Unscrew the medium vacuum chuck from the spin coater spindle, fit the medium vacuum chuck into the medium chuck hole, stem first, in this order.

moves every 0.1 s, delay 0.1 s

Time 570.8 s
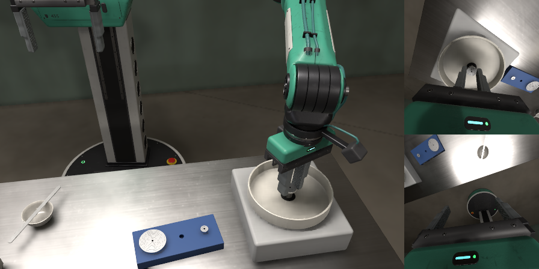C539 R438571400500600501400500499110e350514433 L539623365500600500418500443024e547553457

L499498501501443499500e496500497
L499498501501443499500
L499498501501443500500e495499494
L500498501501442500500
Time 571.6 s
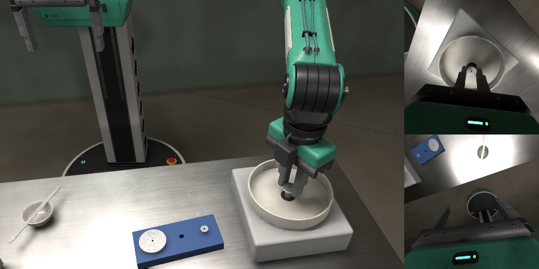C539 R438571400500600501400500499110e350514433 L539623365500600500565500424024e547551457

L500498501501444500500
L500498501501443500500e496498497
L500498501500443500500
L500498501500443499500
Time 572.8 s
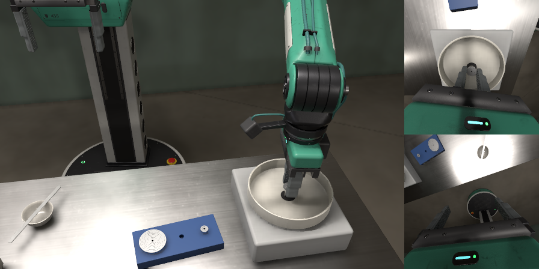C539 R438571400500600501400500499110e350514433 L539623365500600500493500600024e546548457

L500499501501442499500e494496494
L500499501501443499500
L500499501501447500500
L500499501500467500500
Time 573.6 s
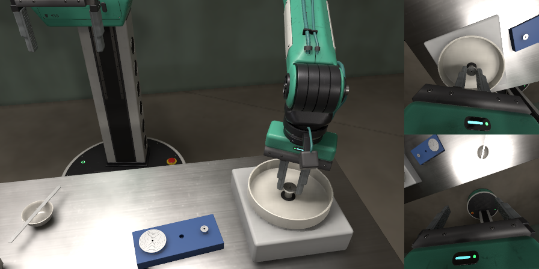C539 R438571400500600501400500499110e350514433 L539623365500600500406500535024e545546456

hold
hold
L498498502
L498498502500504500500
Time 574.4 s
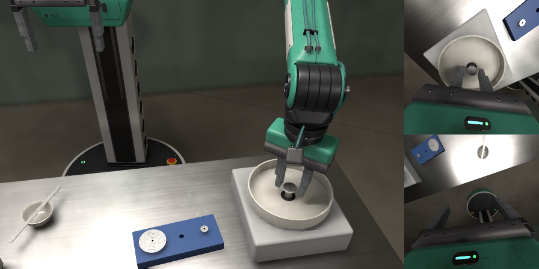C539 R438571400500600501400500499110e350514433 L540623365500600500423500564034e546546456

L499499502499556500500e498505497
L499498501499557500500
L499498501499557500500
L499499501500557500500e496505496
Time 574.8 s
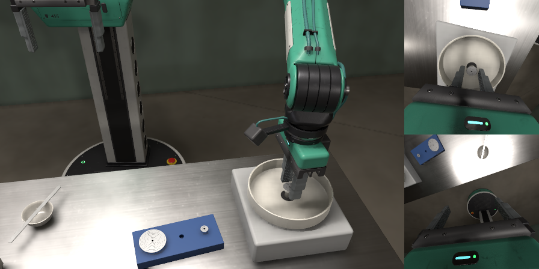C539 R438571400500600501400500499110e350514433 L539623365500600500495500600034e546547457

L499499502500557500500
L499498501499557500500
L499499501499557500500e497503497
L499498501499556500500
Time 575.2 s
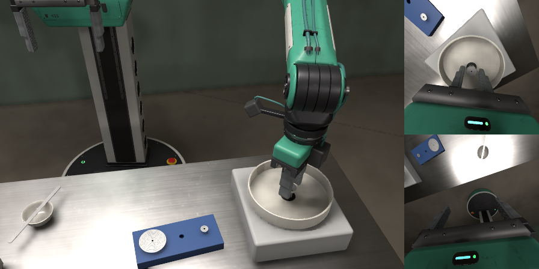C539 R438571400500600501400500499110e350514433 L539623365500600500571500570034e547549457

L499498501499557500500
L499499502500557500500e497505498
L499499502499556500500
L499498501499556500500
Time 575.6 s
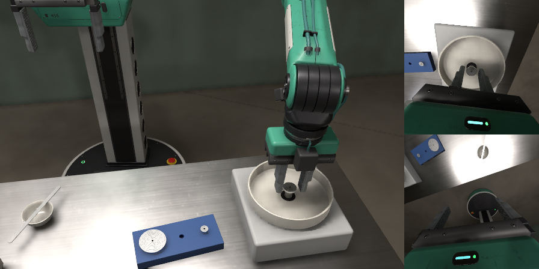C539 R438571400500600501400500499110e350514433 L539623365500600500600500494034e547550457

L499498501499557500500e497504497
L499498501499557500500
L499498502499557500500e497501496
L499499502500556500500
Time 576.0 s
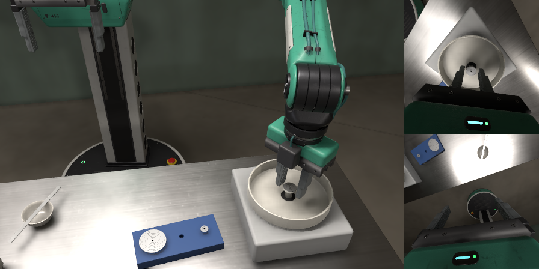C539 R438571400500600501400500499110e350514433 L539623364500600500562500422034e547551457

L499498501499557500500
L499499501499556500500e497504497
L499498501499557500500
L499498501499558500500
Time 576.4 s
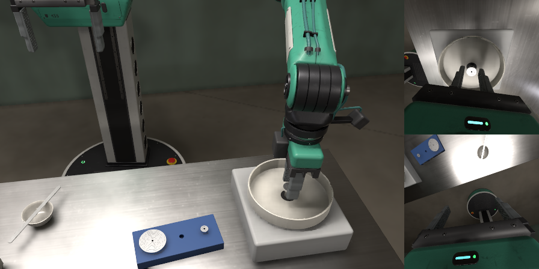C539 R438571400500600501400500499110e350514433 L540623365500600500485500401034e547552457

L499499502499557500500e497502497
L499499502499557500500
L499498501499556500500
L499498501499552500500e497503497
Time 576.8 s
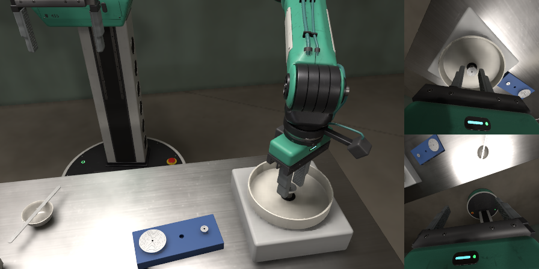C539 R438571400500600501400500499110e350514433 L539623365500600500416500446034e547552457

L499499501499534500500
L499498501
L499499502500502500500
L499498501500500500466
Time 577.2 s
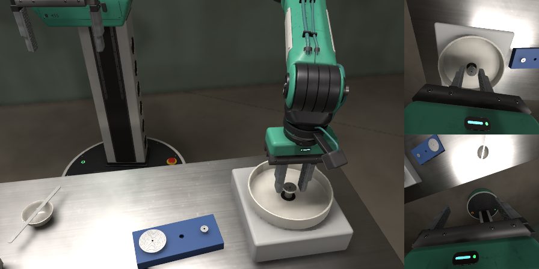C539 R438571400500600501400500499110e350514433 L539623364500600500400500494034e547553458

hold
hold
hold
L500498501500496500500
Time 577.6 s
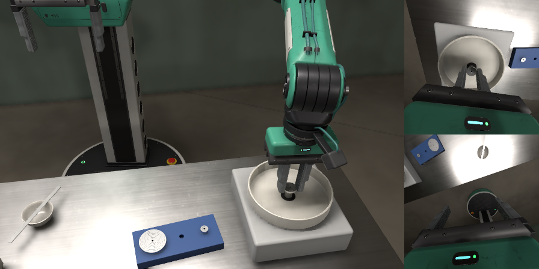C539 R438571400500600501400500499110e350514433 L539623365500600500400500494024e547553457

L500498501500476500500
L500498501501455499500
L499498501501445499500e495499496
L499498501500443499500
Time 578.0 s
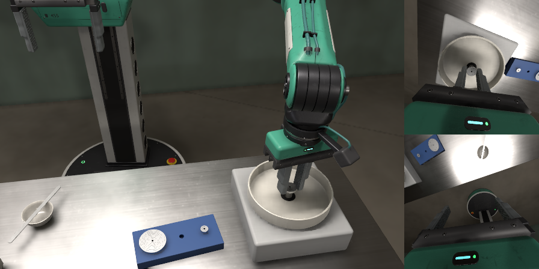C539 R438571400500600501400500499110e350514433 L539623365500600500408500461024e547553457

L499498501500443499500e496497496
L500498501501443500500
L499498501501443500500
L499498501501444499500e496499497
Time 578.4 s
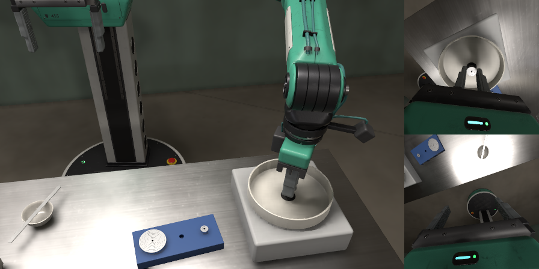C539 R438571400499600501400499499110e350514433 L539623365500600500467500406024e547552457

L499498501501443499500
L499498501501442500500e495497495
L499498501501443500500
L499498501501443500500
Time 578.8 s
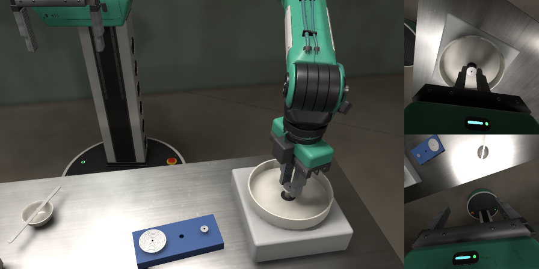C539 R438571400500600501400500499110e350514433 L539623365500600500548500412024e547551457

L499498501501444500500e496500496
L499498501501443500500
L499498501501443500500e495497496
L499498501500443500500
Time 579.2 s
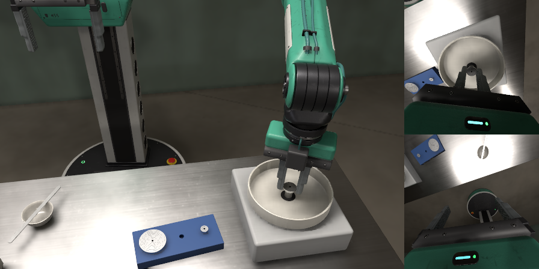C539 R438571400500600501400500499110e350514433 L539622365500600500597500476024e547550457

L500498501500443500500
L500498501500443500500e497499497
L500498501501444500500
L500498501501444500500
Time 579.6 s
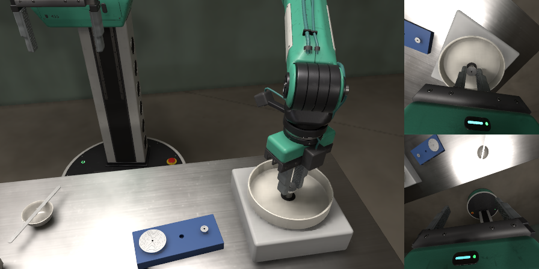C539 R438571400500600501400500499110e350514433 L539622365500600500582500557024e547549457

L500498501501443499500e495498495
L500498501501442499500
L500498501501443499500e495498495
L500498501501444499500
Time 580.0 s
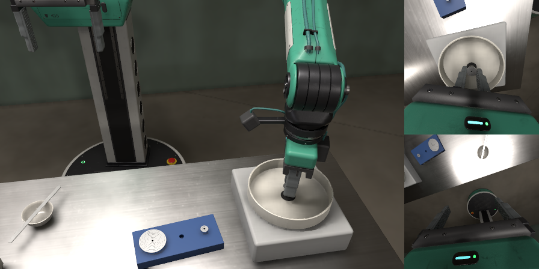C539 R438571400500600501400500499110e350514433 L539622365499600500513500599024e546548457

L500498501501443499500e495498495
L500498501501443499500
L500498501501443499500e495498496
L500498501501447499500
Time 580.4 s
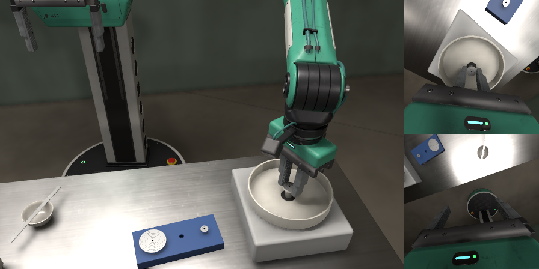C539 R438571400500600501400500499110e350514433 L539622365500600500436500576024e546547456

L500499501500466500500
L500499501500487500500
hold
hold
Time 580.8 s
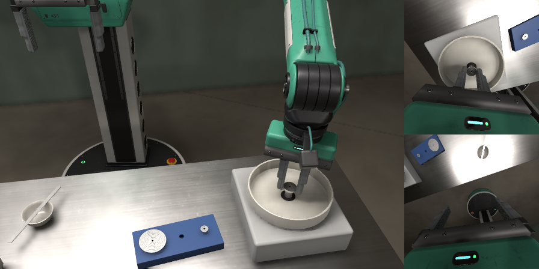C539 R438571400500600501400500499110e350514433 L539622365500600500406500535024e546546456

L500499501500501500510
hold
hold
L498498502
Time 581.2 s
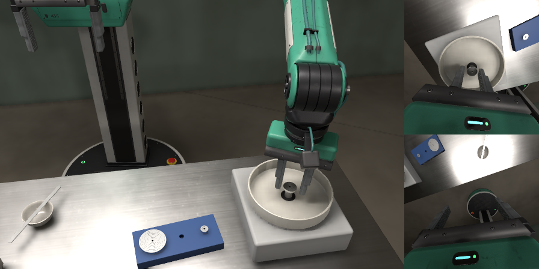C539 R438571400500600501400500499110e350514433 L540622364500600500406500535034e546546456

L498498502500512500500e496499497
L499498501499534500500
L499498501499551500500
L499499502499557500500e498506496
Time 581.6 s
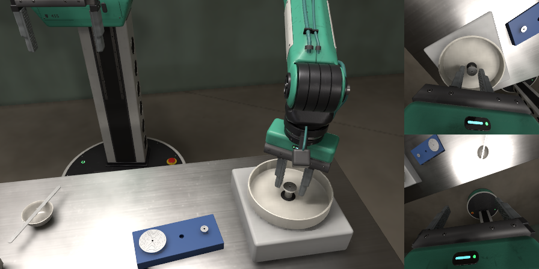C539 R438571400500600501400500499110e350514433 L539622364500600500416500555034e545546456

L499499501499557500500
L498498501499557500500
L499498502499557500500e498504497
L499499502499557500500
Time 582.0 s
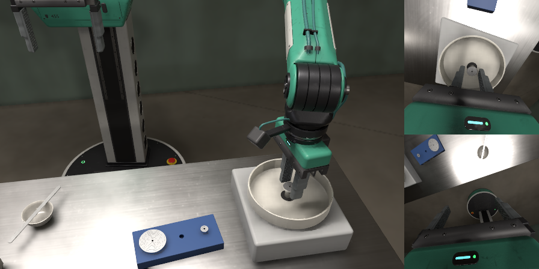C539 R438571400500600501400500499110e350514433 L539622364500600500485500599034e546548457

L499498501499557500500
L499499501500557500500e496505496
L499498501500557500500
L499498501499557500500e497502497
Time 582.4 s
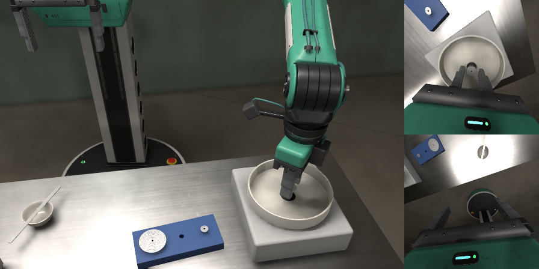C539 R438571400500600501400500499110e350514433 L540622365500600500563500577034e547549457

L499499502499557500500
L499498502499557500500
L499499501499557500500e497505496
L499499501499557500500
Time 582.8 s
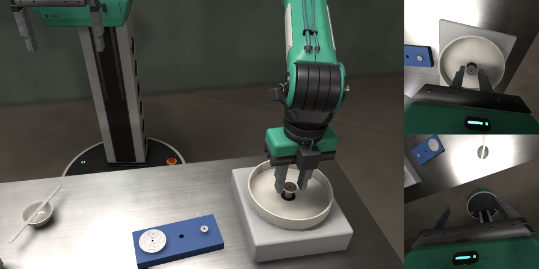C539 R438571400500600501400500499110e350514433 L539622365500600500600500505034e547550457

L499498501499557500500
L499498502500558500500e496503496
L500498502499557500500
L499498501499556500500
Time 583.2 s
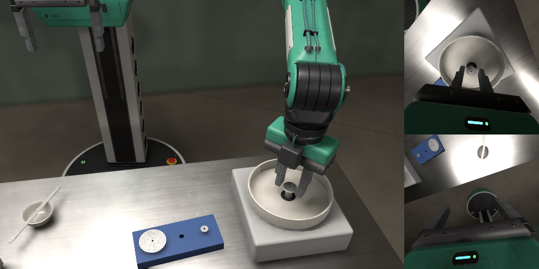C539 R438571400500600501400500499110e350514433 L539622365499600500570501429034e547551457

L499499501499557500500e497503498
L499499501499557500500
L499498501499556500500
L499499502499557500500e497502497
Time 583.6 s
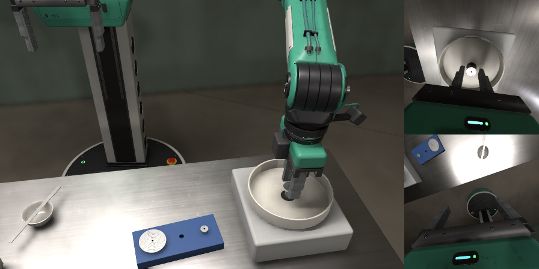C539 R438571400500600501400500499110e350514433 L539622364499600500494500400034e547552457

L499498501499557500500
L499498501499557500500
L499499501499556500500e497504497
L499498502499557500500
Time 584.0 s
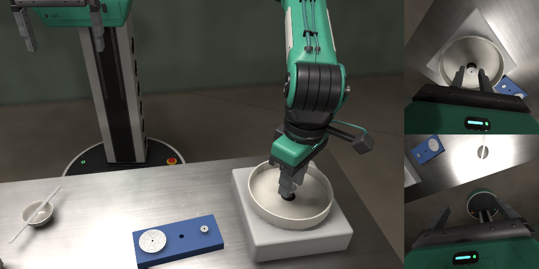C539 R438571400500600501400500499110e350514433 L539622364500600500423500437034e547553457

L499498502499545500500
L499499502500522500500
L499499501500506500500
hold
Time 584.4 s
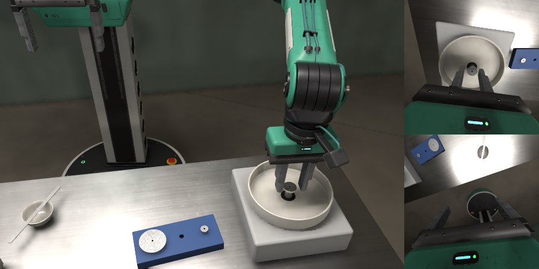C539 R438571400500600501400500499110e350514433 L540622365500600500400500493034e548553458

L499498501500500500466
hold
hold
hold
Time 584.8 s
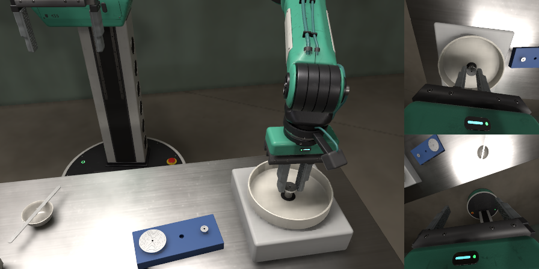C539 R438571400500600501400500499110e350514433 L539622365500600500400500494024e547554457

L500498501500487500500
Re504502499 L500498501500465500500e496497496
L499498501500448499500
L499498501500443499500
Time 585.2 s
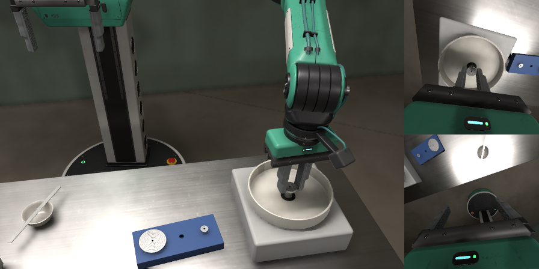C539 R438571400500600501400500499110e350514433 L539622365499600500404500472023e547553457

L499498501501443499500e495499495
L500498501501443499500
L500498501501444499500
L500498501501443499500e496500497
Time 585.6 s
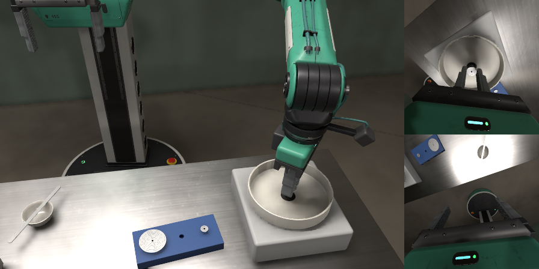C539 R438571400500600501400500499110e350514433 L539622365500600500457500410024e547552457

L500498501501443500500
L499498501501443500500e495497495
L499498501501443499500
L499498501501443499500
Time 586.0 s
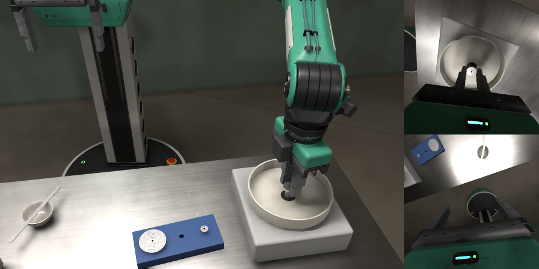C539 R438571400500600501400500499110e350514433 L539622365499600500538500408024e547551457

L499498501501444500500e496498497
L500498501500443500500
L500498501501443500500
L500498501501443500500e495498495
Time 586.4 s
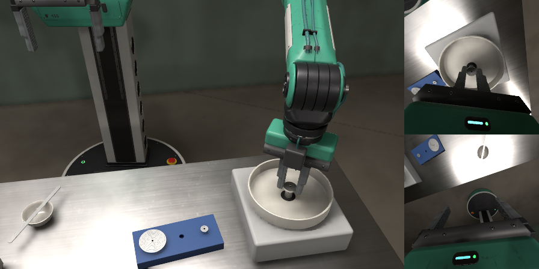C539 R438571400500600501400500499110e350514433 L539622365500600500594500466024e547550457

L499498501501443500500
L499498501500442499500
L500498501500443499500
L500498501500443500500e496497495
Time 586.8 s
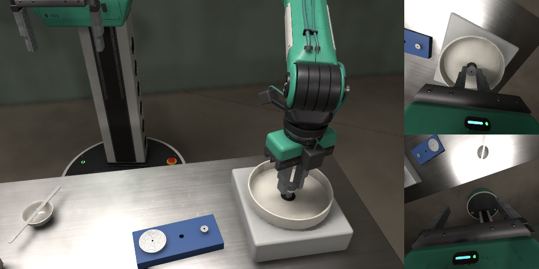C539 R438571400500600501400500499110e350514433 L539622365500600500588500547024e547549457

L500498501501443500500
L500498501501443499500
L500498501501442499500
L500498501501443499500e495497496
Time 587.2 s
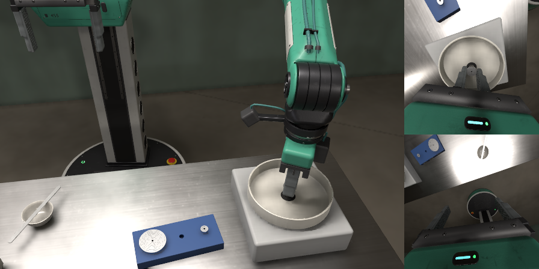C539 R438571400500600501400500499110e350514433 L539622365499600500524500597024e546548457

L500498501501443499500
L500498501501443499500
L500498501501443499500e494496495
L500498501501443500500
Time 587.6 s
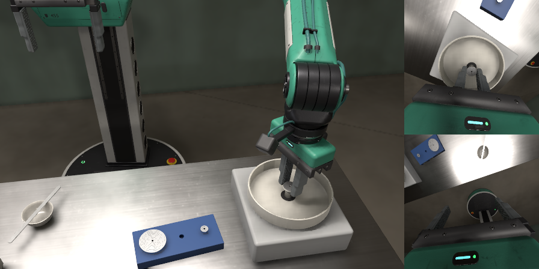C539 R438571400500600501400500499110e350514433 L539622365500600500444500583024e546547456

L499498501500455500500
L500498501500478500500
hold
hold
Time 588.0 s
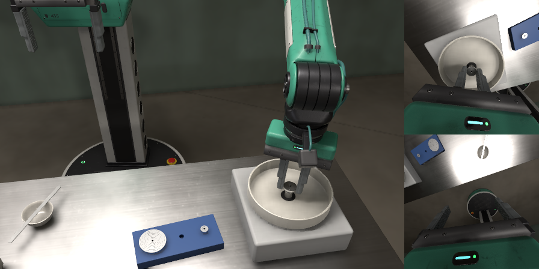C539 R438571400500600501400500499110e350514433 L539622365499600500407499536024e546545456

L500498501500500499510
hold
hold
hold
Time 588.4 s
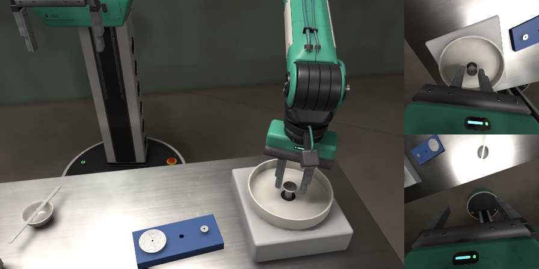C539 R438571400500600501400500499110e350514433 L540622364500600500406500535034e545545456

L498499502500504500500
L498499502500524500500
L499499501499545500500e498504498
L499498501499554501500
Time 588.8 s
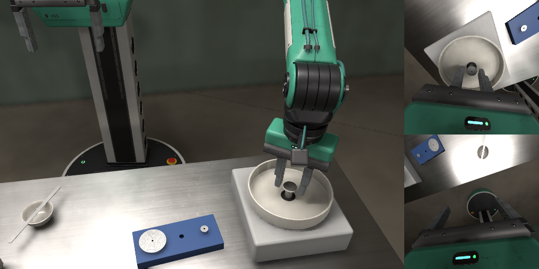C539 R438571400500600501400500499110e350514433 L539622365500600500417500556034e546546456

L499498501499556500500
L499499501499557500500e497503497
L499498501500557500500
L499498501500557500500
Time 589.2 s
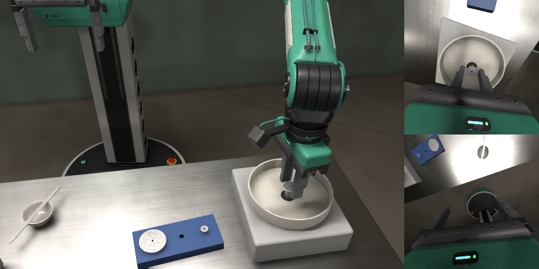C539 R438571400500600501400500499110e350514433 L540622365500600500485500599034e546547457

L499498502499557500500
L499499502499557500500e498504497
L499498501499557500500
L498498501499557500500
